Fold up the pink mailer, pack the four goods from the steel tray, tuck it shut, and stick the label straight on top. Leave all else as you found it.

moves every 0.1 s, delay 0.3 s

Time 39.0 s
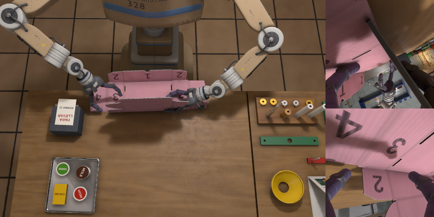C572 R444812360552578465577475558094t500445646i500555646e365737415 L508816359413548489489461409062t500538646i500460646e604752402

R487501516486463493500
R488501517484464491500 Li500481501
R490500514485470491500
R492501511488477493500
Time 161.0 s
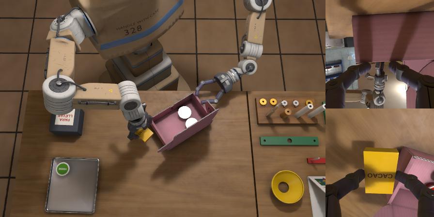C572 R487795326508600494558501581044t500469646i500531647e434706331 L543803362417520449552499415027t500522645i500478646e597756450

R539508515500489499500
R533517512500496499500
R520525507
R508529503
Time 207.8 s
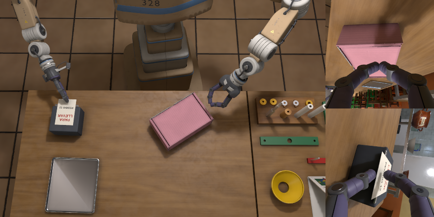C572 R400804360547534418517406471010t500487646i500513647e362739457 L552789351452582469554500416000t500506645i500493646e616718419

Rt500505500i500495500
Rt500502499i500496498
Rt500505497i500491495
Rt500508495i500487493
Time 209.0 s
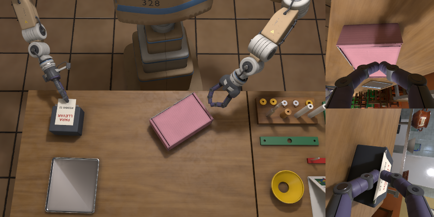C572 R400804359547534418517406471000t500494645i500507646e362739457 L552789351452582469554500416000t500506645i500493646e616718419

R500472527500500499500
R501469541
R509477535
R518486521
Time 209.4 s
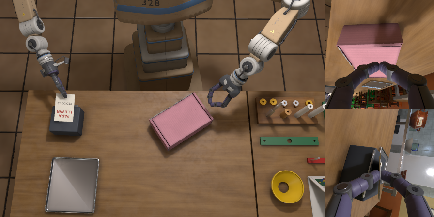C572 R400795364546534418517406470000t500494645i500506646e362736464 L552789351452582469554500416000t500506645i500493646e616718419

R526493504500497500500
R530496492500496500500
R535496483500495500500 L500499501
R540496476500494500500
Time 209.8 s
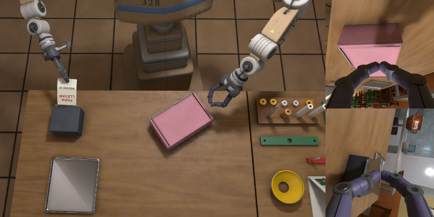C572 R406787375547534419517406470000t500494645i500506646e365730478 L553789351452582469554500416000t500506645i500493646e616718419

R544496468501492501500
R546496462501492501500
R548496458501491501500
R550496455501491500500
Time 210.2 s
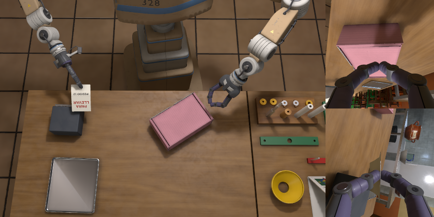C572 R423786365555535424520406471000t500494645i500506646e361733461 L552789351452582469554500416000t500506645i500493646e616718419

R552496452501490500500
R552496451500490500500
R552497451500490500500e535498430
R553497451501490501500e543495433
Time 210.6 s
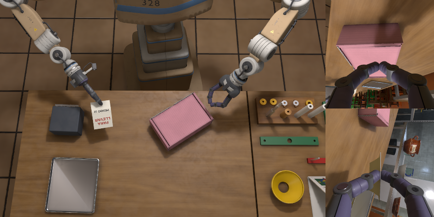C572 R445785345565536433525407473000t500494645i500506646e365735430 L552790351452582469554500416000t500506645i500493646e616718419

R552496452501491501500
R550497456500491500500
R549497460500492500500
R547498464500493500500
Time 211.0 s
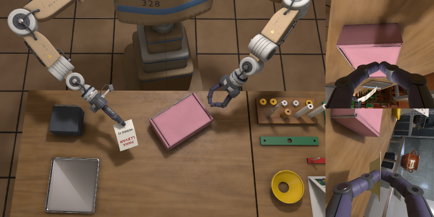C572 R468785323574537444529407476000t500494645i500506646e382734402 L552790351452582469554500416000t500506645i500493646e616718419

R542498471500494500500
R539499479501495501500
R535498487501496501500
R532499496500497500500
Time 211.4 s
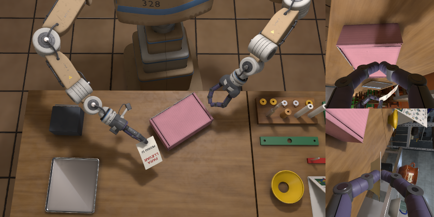C572 R489785308581537454531407480000t500494645i500506646e405738387 L552790351452582469554500416000t500506645i500493646e616718419

R529499508500499500500e521501495
R525500519500500501500e509494498
R524501531501500501500e499496500
R525503542e494498501
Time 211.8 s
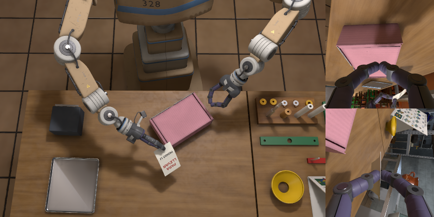C572 R503785305583538459533408480000t500494645i500506646e417739383 L553790351452582469554500416000t500506645i500493646e616718419

R524503547501500501500
R522503547
R519504543501500500500
R515503533501500500500
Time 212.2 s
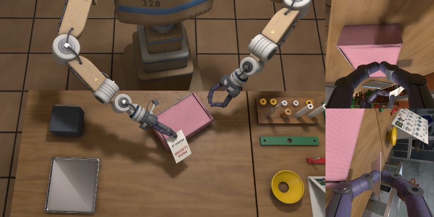C572 R514786319582540459534408479000t500494645i500506646e417737383 L553790351452582469554500416000t500506645i500493646e616718419

R508501518
R503500507501499500500
hold
R499498501
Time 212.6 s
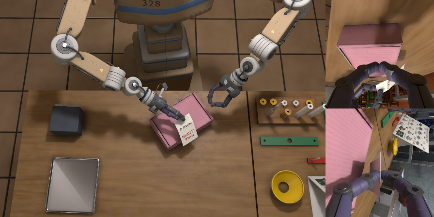C572 R521788335582541459534409478000t500494645i500506646e415738384 L553789351452582469554500416000t500506645i500493646e616718419

R499498502
R498501506501500501500e500497500
R496504510502500501500e499497500 L499499501
R495506514503500502500 L496500498
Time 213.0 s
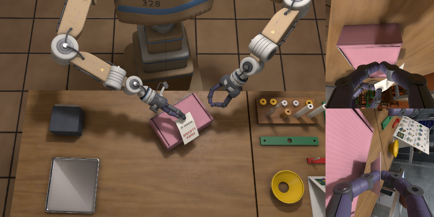C572 R521788336582541460535409477000t500494645i500506646e415738384 L553790351452582469554500416000t500506645i500493646e616718419

R494509516504500503500 L492501494
R494509516504500503500 L485503489
R495509514504500502500t500506498i500488494 L479505484
R496509511505500502500 L474507480
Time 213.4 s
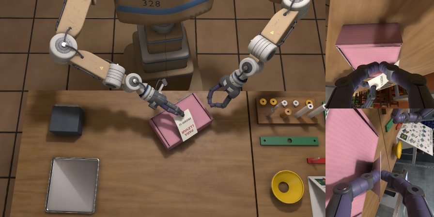C572 R520791340581544461537411474000t500494645i500506646e414737384 L552790350452582469554500416000t500506645i500493646e616718418

R496509508505500503500 L473508478
R497508506505500503500 L473507478
R497507505505500503500 L474507479
R498506505504500502500 L479505482
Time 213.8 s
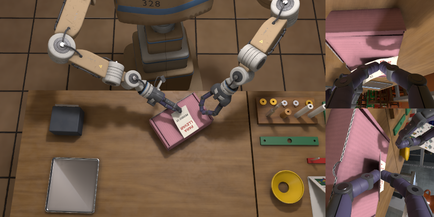C572 R518796345579551465540414467000t500494645i500506646e413737384 L541793341451582469554501416000t500506645i500493646e603721410

R499505504503500502500 L484504487
L491501494
hold
hold
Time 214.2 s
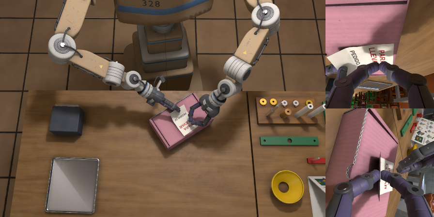C572 R517800347577555468543418462000t500494645i500506646e413737384 L531797332451582469554501416000t500506645i500493646e589725405

hold
L499502500
R501499502500501500500 L496505499
R501499502500502500500 L495507499
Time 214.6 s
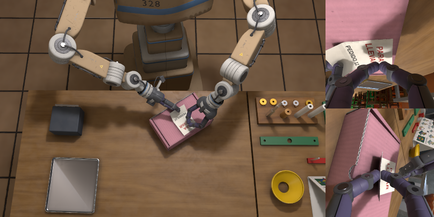C572 R517800347577556468544418462000t500494645i500506646e413737384 L531797332452582469554500416000t500506645i500493646e588725405

R501499502500503500500 L496508499
L498508500
L499507502
L501506502
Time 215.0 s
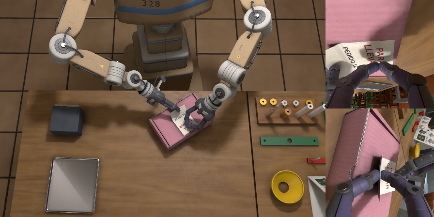C572 R517800347576556466542419461000t500494645i500506646e414737384 L529800330452582469554500416000t500506645i500493646e584728404

L501508502t500494498i500510496
L501510503t500484492i500526486
L501512503t500475484i500538473
Lt500475484i500538473
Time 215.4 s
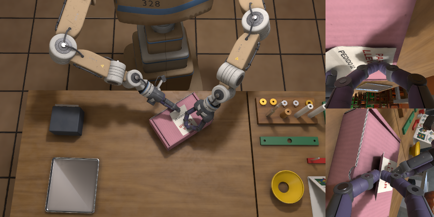C572 R517800347575556466542419460000t500494646i500506646e414737384 L529802330451581468554500416000t500505644i500492646e584729404

Li500538473
Lt500475485
Lt500502503i500501502
Rt500505497i500491496 Lt500501503i500502502
R501497501t500502499i500497499
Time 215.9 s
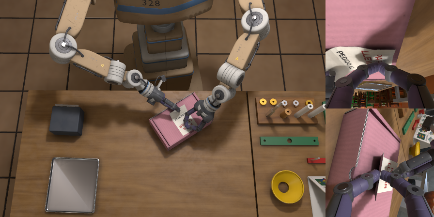C572 R517800347575556466542419460000t500494646i500506646e414737384 L529802330451581468554499416000t500503643i500494645e584730404

R501496500501500501500t500499500i500501500 L500512504t500497499i500509497
R501495499t500497500i500503500 Lt500486492i500525486
R502495498501500501500t500495500i500505500 Lt500477485i500537474
R501495499502500501500t500491500i500508500 Lt500475484i500539472
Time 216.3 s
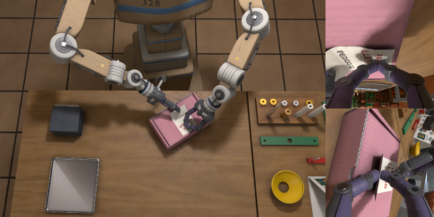C572 R517800347575556466542419460000t500493646i500507646e415737384 L529802330451581468554499416000t500503645i500493646e584730404

R500495500502500501500t500491500
R499495503504500502500t500493500
R497494506506500503500
R494494511507499504500i500501500e500485500
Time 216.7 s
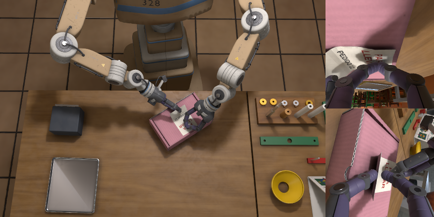C572 R517798346575558467544420458011t500485646i500512646e415735383 L529802330451581468554499416000t500503644i500493645e584730404

R492493516508499504500t500503498e500484500
R492493518508499504500t500504498 Lt500477485i500539473
R493494516507499504500t500505498
R496494511t500505498
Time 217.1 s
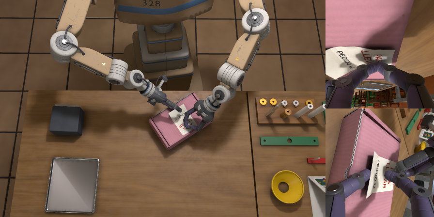C572 R517798347572563471546425453020t500478647i500515646e416732383 L528802330450581469554500416000t500502643i500493645e584729404

Rt500505498
Rt500502499
Rt500500501
hold
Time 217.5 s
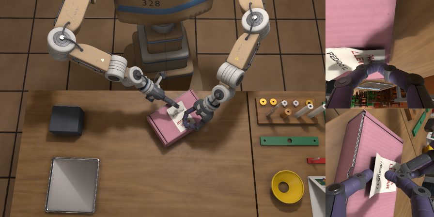C572 R514796353570568477550431447016t500483645i500515646e415728383 L528802330450581469554500416000t500502643i500492645e584730404

hold
R501499500
R502500500
hold
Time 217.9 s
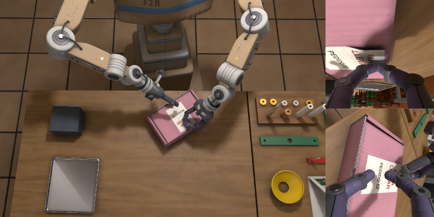C572 R514796353569568477550432447015t500484646i500515646e415727383 L528802330450581468554500416000t500502643i500492645e583730404

hold
hold
R493496502501500500500t500488500i500512501 L503508502
R486493502501500501500t500476500i500524501 L503503502
R481491502501500501500t500476500i500525500 L503498502
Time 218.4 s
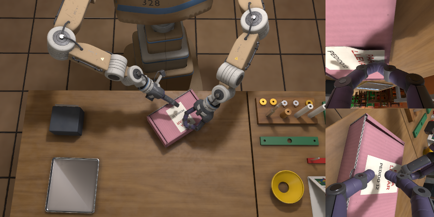C572 R514796352569568477550432447015t500484646i500515646e416728383 L528802330450581468554500416000t500502643i500492645e583730404

R478490502502500501500 L503493503
R477491498 L500490509
R477493490500500502500 L496489516e510488502
R474495479498502503500 L495490519e511488502
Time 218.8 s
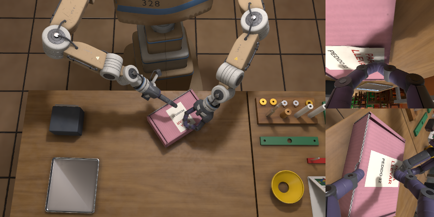C572 R509794352569569478551433446055t500463647i500534647e411726385 L528802330451582469554500416000t500502643i500492645e584729404

R470495469496504504500 L495492518e509494502
R467496461493505506500 L497496512
R466496456492506507500 L499499506500500500500
R467497456492506507500 L501500502t500482489i500533480
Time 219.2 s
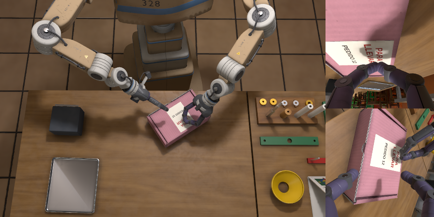C572 R498792347567571478552434445069t500457646i500543647e404723388 L527798335452582468554500416000t500502644i500493646e588724405

R469496457491506507500e508496497 Lt500489493i500524487
R474496464492506507500e509494497 Lt500495497i500515493
R480496472494505506500 Lt500501500i500505498
R489497485 Lt500502500i500501499
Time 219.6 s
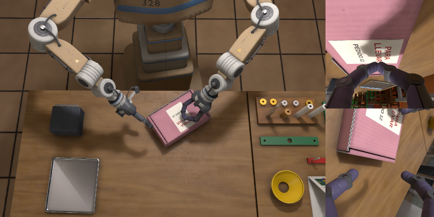C572 R481791326557574463554433449069t500457646i500543647e403721389 L526797338452582468555500416000t500502644i500492646e590724405

R497499496 Lt500502499
hold
hold
Lt500489495i500516492
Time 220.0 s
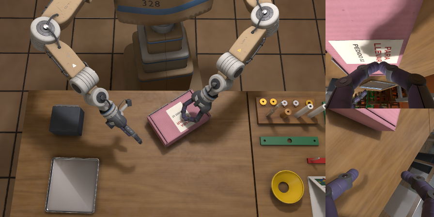C572 R474790315550574456555433450069t500457646i500543647e404720388 L526797338452582469554500416000t500506645i500493646e591724405

Lt500479488i500529480
R500498503 Lt500478486i500532477
Lt500485491i500524485
Lt500492495i500515492
Lt500499499i500505498
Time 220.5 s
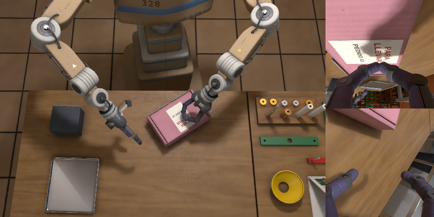C572 R474790315550574456555433450069t500457646i500543647e405720388 L526797338452582469554500416000t500505643i500494645e590724405

Lt500504501i500498501
Li500497501
hold
Lt500494498i500508496
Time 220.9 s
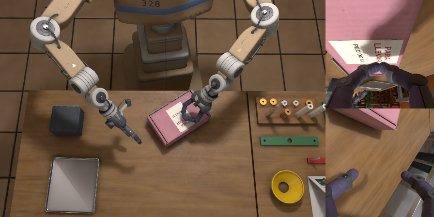C572 R473790315550574456555433450069t500457646i500543647e404720388 L526797338452582469554500416000t500506643i500494645e590724405

Lt500483491i500524485
Lt500475484i500535474
Lt500482489i500526483
Lt500490494i500517490
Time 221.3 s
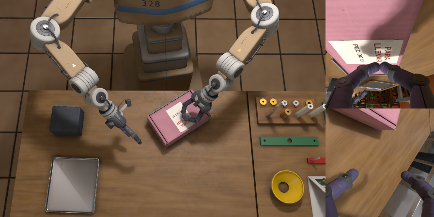C572 R473790315550574456555433450069t500457646i500543647e404720388 L526797338452582469554500416000t500506643i500494644e590724405

Lt500497498i500508496
Lt500503501i500499501
Lt500504501i500497502
Li500497502
Lt500496498i500506497
Lt500483492i500523486
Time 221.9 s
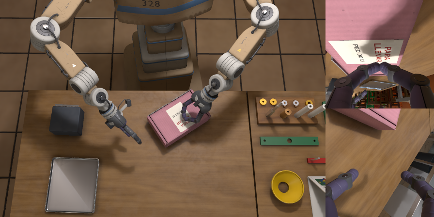C572 R473790315550574456555433450069t500457646i500543647e404720388 L526797338452582469554500416000t500508643i500493645e590724405

Lt500475485i500535474
Lt500480488i500529480
Lt500487492i500521487
Lt500494496i500512493
Lt500501500i500503499
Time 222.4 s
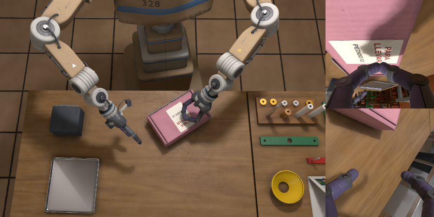C572 R473790315550574456555433450069t500457646i500543647e404720388 L526797338452582469554500416000t500505642i500495644e590724405

Lt500505502i500496502
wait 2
Lt500489495i500516492
Lt500478487i500531479
Lt500476485i500533475
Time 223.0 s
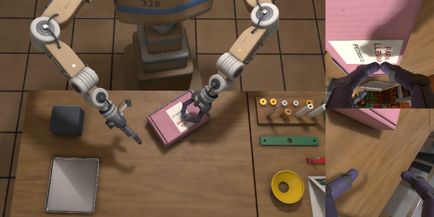C572 R473790315550574456555433450069t500457646i500543647e404720388 L526797338452582469554500416002t500510644i500491645e590724405

Lt500484490i500524484
Lt500490495i500516491
Lt500497498i500507497
Lt500504501i500497502
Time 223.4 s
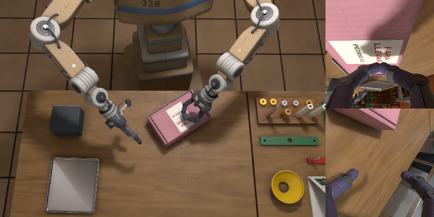C572 R473790315550574456555433450069t500457646i500543647e404720388 L526797338452582469554500416000t500505642i500495643e590724405

Lt500505501i500495502
Lt500503501
Lt500495499i500507497
L498500505t500482492i500524486
L493502510t500474485i500536474
L492506511500499500500t500480488i500528480
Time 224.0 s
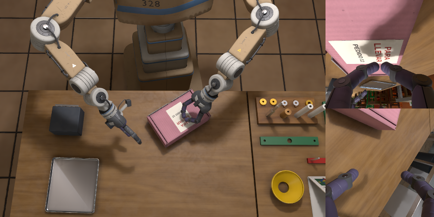C572 R473790315550574456555433450069t500457646i500543647e404720388 L526797338452582469554500416003t500510643i500491645e590724405

L493509509t500488493i500520488
L496509506t500495497i500512494
L499507503t500501500i500502499
L501504502t500504501i500496502
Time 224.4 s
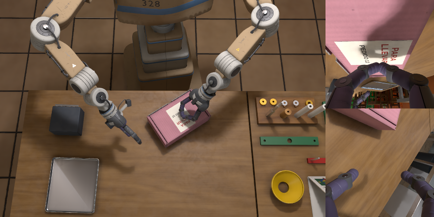C572 R473790315550574456555433450069t500457646i500543647e404720388 L523800341452582468555500417000t500505642i500495644e591726405

L501501501t500504501
L501499501t500495498i500508496
L501496502t500483492i500523486
L501492502t500475485i500534475
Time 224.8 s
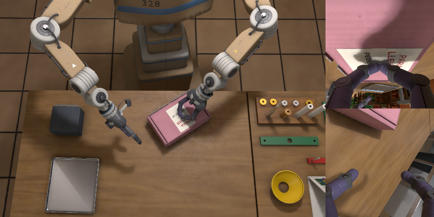C572 R473790315550574456555433450069t500457646i500543647e404720388 L522802342452582468555500417000t500507642i500493644e590727405

L500490502t500479488i500531479
L496492509t500477487i500534477
L490496517i500535476
L489500520t500477486
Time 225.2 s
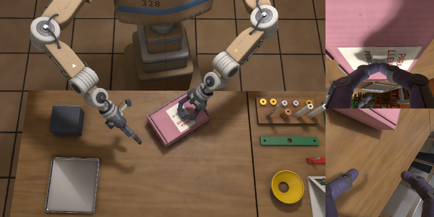C572 R473790315550574456555433450069t500457646i500543647e404720388 L522801342452582468555500417000t500505642i500494643e591726405

L490503518t500477486i500536475
L494505511
L498507505t500481489i500532479
L500506502t500487492i500524486
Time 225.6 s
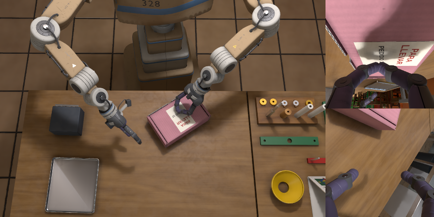C572 R473790315550574456555433450069t500457646i500543647e404720388 L518800348452582468555500417000t500503642i500494644e592726406

Lt500493496i500515492
Lt500489494i500521489
L501499501t500478487i500534477
L501494501t500476485i500536474e498494499
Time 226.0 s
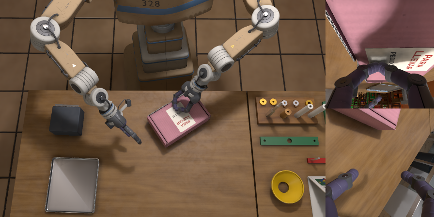C572 R473790315550574456555433450069t500457646i500543647e404720388 L517803349452582468555500417000t500504643i500494645e592727405

L501488502
L506482507i500537474
L512477513
L520476518
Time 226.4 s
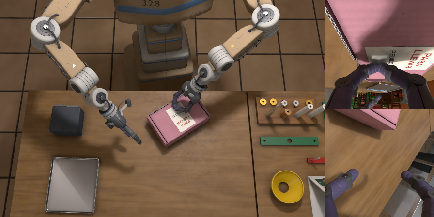C572 R473790315550574456555433450069t500457646i500543647e404720388 L517801349452582468555500417000t500503643i500494645e592726405

L526480520t500476485
L533484523i500538473
L540486527t500478486i500536475
L543487529t500484490i500529482
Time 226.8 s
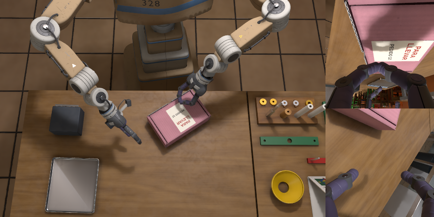C572 R473790315550574456555433450069t500457646i500543647e404720388 L523792355452582468555499417000t500503643i500494645e598720408

L545489530t500490494i500520489e540492532
L541491527t500496498i500511495
L533493523t500503501i500501500
L520495515t500503500i500499500
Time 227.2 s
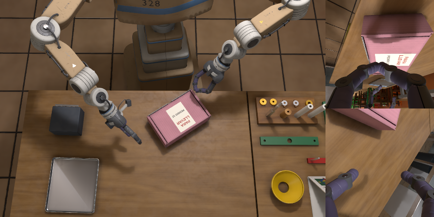C572 R474790315550574456555433450069t500457646i500543647e404720388 L543787368452582467556499417000t500504643i500493645e620716422

L508498507
Lt500499499i500502499
Lt500488494i500518490
Lt500478487i500531478
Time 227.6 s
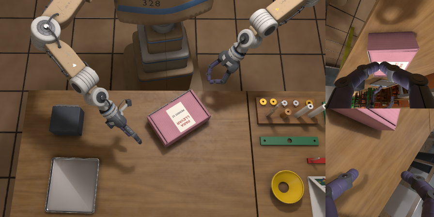C572 R474790315550574455555433450069t500457646i500543647e404720388 L552785374452582468555500417000t500508644i500492646e628715431

Lt500480487
L501498502t500485490i500524483
L503497505t500500497i500508494
L506495508t500522502i500482502
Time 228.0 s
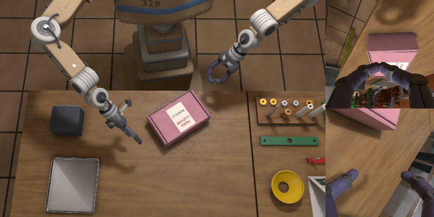C572 R474790315550574456555433450069t500457646i500543647e404720388 L552785374452582468555500417000t500505643i500495644e628715430

L509494511t500532503i500467504
L510494514t500528503
L510494516t500514501i500482502
L511493515t500503501
